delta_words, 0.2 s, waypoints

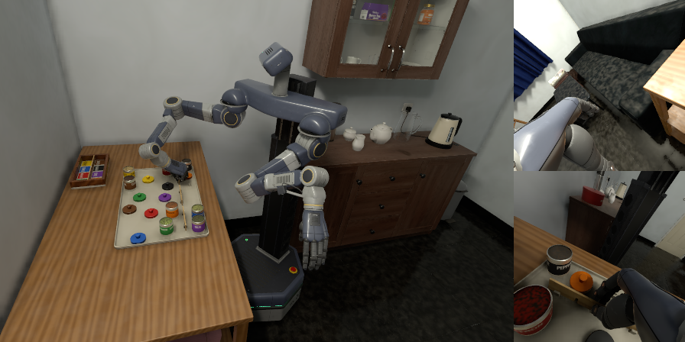R -312 787 1214, -7 96 26, 95 -1 30, 0, tips 15 41 123, 24 54 125, 5 55 125, -10 40 62, -21 40 55. L 209 671 668, 0 100 0, -2 0 100, 96, tips 15 12 123, 21 -106 124, 4 -106 125, -13 -107 122, -28 -104 102. Base. Camera 817, 4 50 86, 100 -9 0

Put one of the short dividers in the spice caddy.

R down 1 cw 1 open 1t507540475i494476488m500479488r500500497l500500498 L away 1 cw 1 B500500500
